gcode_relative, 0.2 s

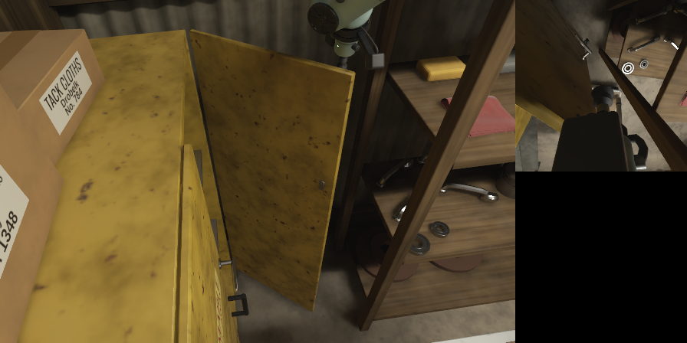R 848 218 1093, 27 -7 -96, 41 -89 18, 40. Camera 239 450 1467, 69 -6 -72, -13 -99 -4

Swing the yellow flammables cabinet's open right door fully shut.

G91 G1 X-13.4 Y10.0 Z-0.1 A0.4 B-0.6 C0.8 S40.0
